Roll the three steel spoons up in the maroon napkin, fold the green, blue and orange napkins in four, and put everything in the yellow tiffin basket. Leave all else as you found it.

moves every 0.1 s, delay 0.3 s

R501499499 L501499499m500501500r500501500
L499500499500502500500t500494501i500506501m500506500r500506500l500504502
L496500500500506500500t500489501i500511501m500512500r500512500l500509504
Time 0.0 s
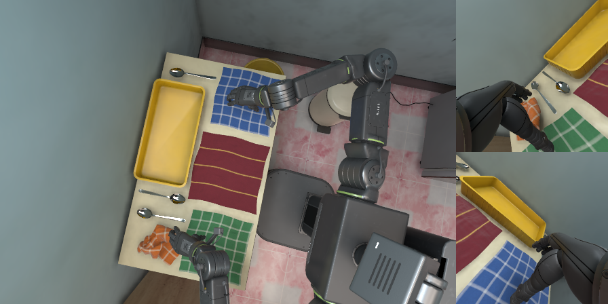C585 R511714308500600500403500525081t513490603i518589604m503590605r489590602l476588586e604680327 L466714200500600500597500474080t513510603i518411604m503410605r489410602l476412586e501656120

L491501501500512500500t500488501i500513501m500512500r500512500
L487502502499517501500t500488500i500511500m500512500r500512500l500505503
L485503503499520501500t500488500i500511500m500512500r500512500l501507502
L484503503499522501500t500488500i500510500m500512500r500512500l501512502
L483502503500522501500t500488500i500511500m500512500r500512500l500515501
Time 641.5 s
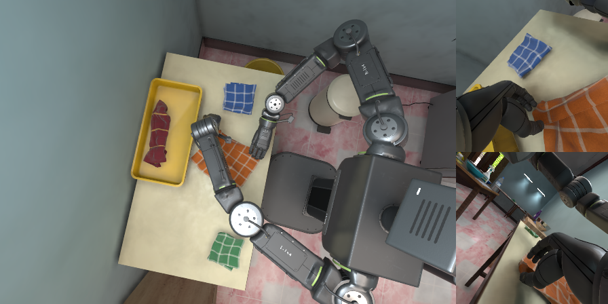C585 R529743270486588455475453416027t513520605i517559606m503559605r490559602l477561591e592685350 L485742290492594467479466408026t513481604i518442605m503442606r489441602l477440592e512678218

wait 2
R501495500502500500500t500498500i500502500m500502500r500502500l500502500 L501490497504499499500t500502500i500497500m500497499r500497500l500497500
R502491502504500499500t500493500i500507500m500507500r500507500l500507500 L502480494507496498500t500506500i500493500m500493499r500493500l500493500
R502485505506500498500 L503472485510491498500t500506500m500493500e474495456
R501481507507501498500e501480505 L504470475511486498500e472496441
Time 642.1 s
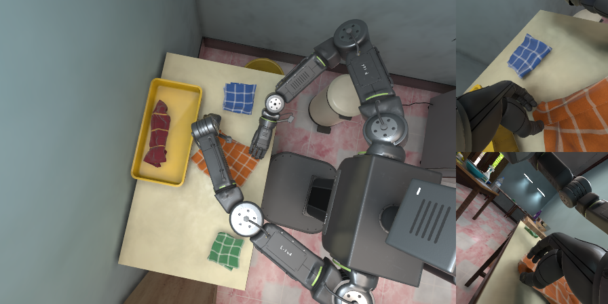C585 R529742270486588455475453416027t513520605i517559606m503559605r490559602l477561591e592685350 L485742291492594467479466408026t513481604i518442605m503442606r489441602l477440592e512678219

R500479510508501497500 L504472466511482499500
R499479512509501497500 L504475461510479499500
R498481515509501497500 L505479458509478500500
R498483516508502498500 L506482457507477500500
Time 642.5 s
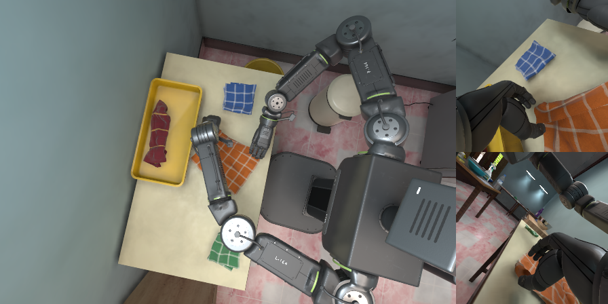C585 R529739272488591459474458413039t513513605i518566606m503565605r490566602l477567591e593681351 L486735288496597475486474404038t512486604i518435605m503435605r489434602l477433592e505676207

R496485518507502498500 L506486457506477500500
R495486518507502498500 L506488457505477500500
R493487518507502497500 L506491457505477500500
R492488518507503497500 L506492457504478501500e502494453
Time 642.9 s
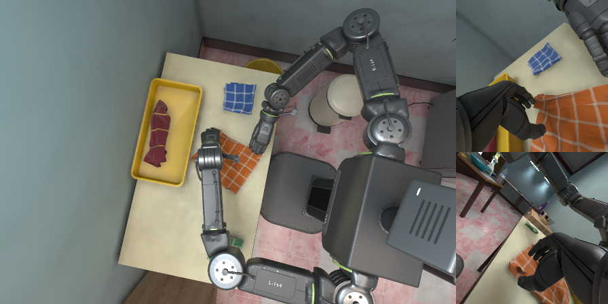C585 R529732277490594468471467410040t513513605i518566606m503566605r490566602l477567591e594675353 L487728275500599485509485402039t512487604i518435605m503434605r489434602l477433592e498673186

R490489518507504498500 L506494456504477501500e504495456
R488489517507504498500 L506494457503477501500
R487491516506504498500 L507496457503477501500
R485491516506504498500 L507496458503477501500
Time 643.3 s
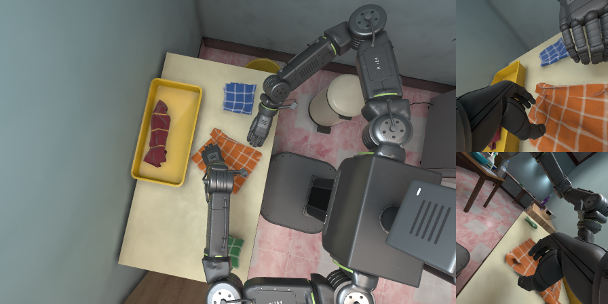C585 R527729283492597476468475409040t513513605i518566606m503566605r490566602l477567591e596672353 L489725262503600491535491407039t513487604i518435605m503434605r489434602l477433592e498671169

R483492515505504498500 L507497458502477502500e509496467
R482493515505504498500 L507498459502477502500e509494471
R481494514504504498500e487496499 L507498461501477502500e509496473
R481495513504505498500 L507499462501477501500e510501475
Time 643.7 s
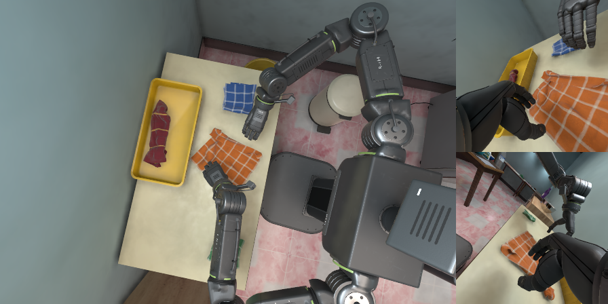C585 R522726289493598483464482409040t513513605i518566606m503566605r490566602l477567591e595670353 L491723248503600496557495418039t513487604i518435605m503434605r489434602l477433592e500671155

R480495512505505499500 L507499464501476501500e509498479
R480496511505505498500 L507500465500476501500e507493483
R479496510505505498500 L507501467500477501500e505487488
R478497510504505498500 L507502469500477501500e503484492
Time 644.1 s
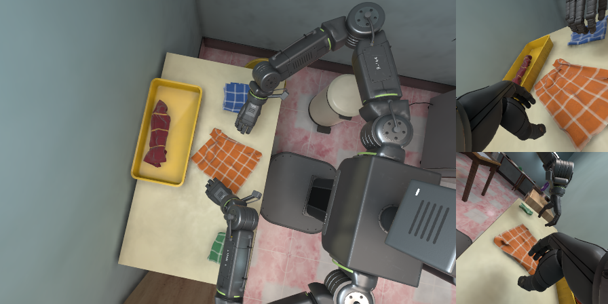C585 R516724294495599488459487410040t513513605i518566606m503566605r490566602l477567591e591669353 L493723236501600499577499436039t513487604i518435605m503434605r489434602l477433592e503670146

R478498508505506498500 L507503471500477500500e501482496
R478498507505506498500 L508503473499477500500e499472503
R479498505504506498500 L507503476499479500500e497463508
R482500504504505499500 L507503478499481500500e497460511
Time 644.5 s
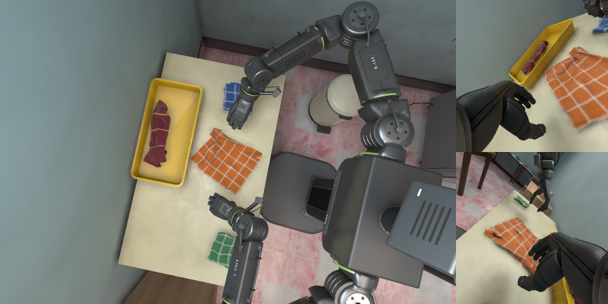C585 R509723298497600493454493412040t513513605i518566606m503566605r490566602l477567591e586668352 L495723225500600500591500458039t513487604i518435605m503434605r489434602l477433592e506667140

R486499503503504499500 L505502483499485500500e498467512
R490499503 L504501487499488500500e499477511
R494499501 L502500492e499485506
hold
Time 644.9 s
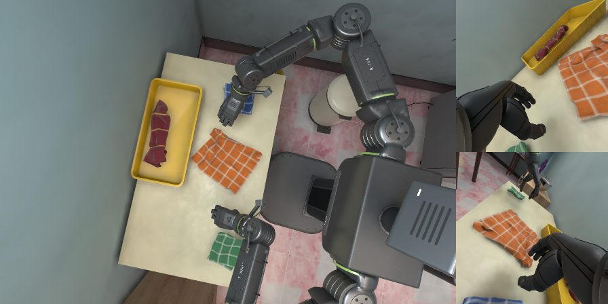C585 R502722300499600498448498415040t513513605i518566606m503566605r490566602l477567591e580667350 L497724217500600501598500481039t513487604i518435605m503434605r489434602l477433592e505657141

hold
L501500499
hold
hold
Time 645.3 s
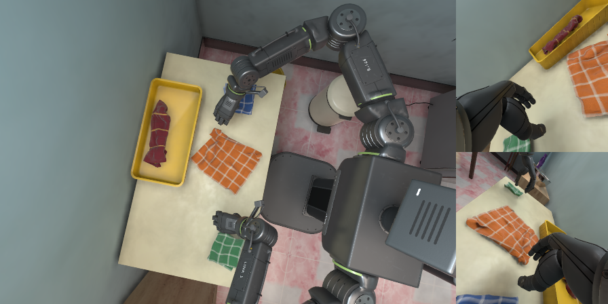C585 R499722301500600500446500416040t513513605i518566606m503566605r490566602l477567591e577666350 L498724214500600500600500491039t513487604i518435605m503434605r489434602l477433592e505651144

hold
hold
L501500500
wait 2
R496502497500501500500t500507500i500494500m500495500r500495500l500493500 L501500500
R490505494
R483509489500502500500t500506500i500493500m500495500r500495500l500494500
R477511485t500505500i500494500m500495500r500495500l500496500
R474514484501502500500t500504500m500495500r500495500
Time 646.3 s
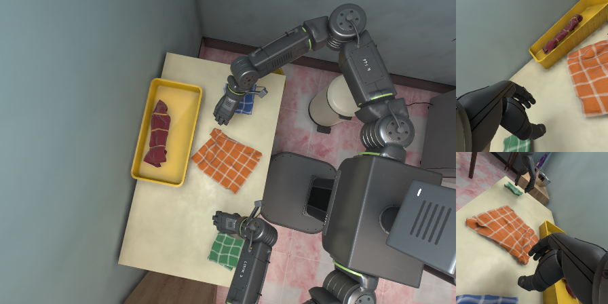C585 R499722301500600500446500416038t513514605i518565606m503565605r490565602l477566591e577666350 L498725214500600500600500491039t513487604i518435605m503434605r489434602l477433592e505651144

R474516484501503500500t500507498i500495498m500498499
R476519485t500501500i500499500m500498500
R478521486500503501500i500501500
R481522488500503501500
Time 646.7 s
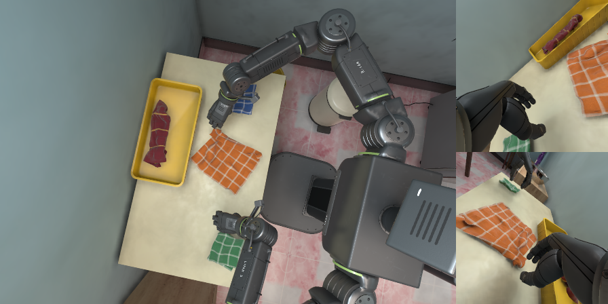C585 R492726297500600500445500417023t513522605i517556606m503558605r490558602l477559591e570668347 L498725214500600500600500491039t513487604i518435605m503434605r489434602l477433592e505651144

R484521490
R488517493500502501500
R492513495
R496507497
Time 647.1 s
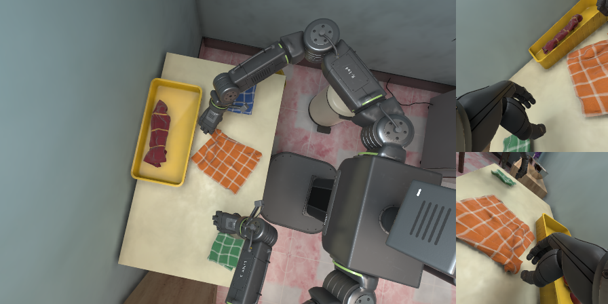C585 R484733293501600500442500419020t513523605i517556605m503556605r490556602l477558591e562671342 L498725214500600500600500491039t513487604i518435605m503434605r489434602l477433592e505651144

L501499500
R500500499
hold
hold
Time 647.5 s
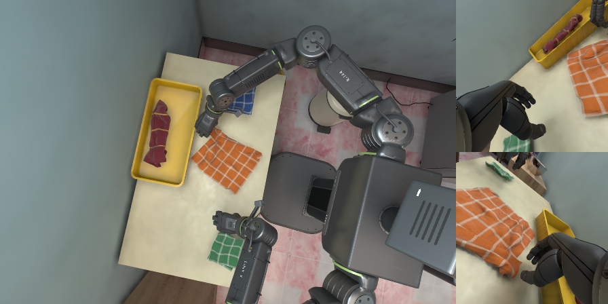C585 R481738291500600500441500420021t513523605i517556605m503556605r490556602l477558591e559674340 L498725214500600500600500491039t513487604i518435605m503434605r489434602l477433592e505651144

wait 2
R502505500500498500500
R503510500500497500500
R504515500500495500500
R504516500500495500500
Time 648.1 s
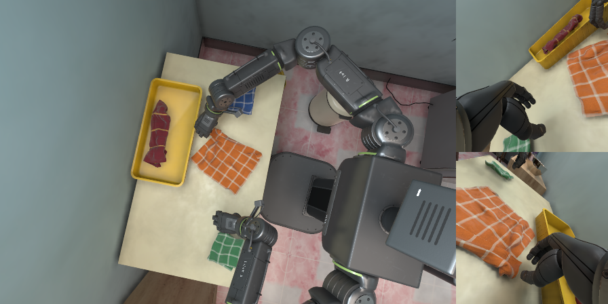C585 R481738291500600500440500420021t513523605i517556605m503556605r490556602l477558591e558674339 L498725214500600500600500491039t513487604i518435605m503434605r489434602l477433592e505651144

R503517500500496500500
R502516501
R502512500
R501506500
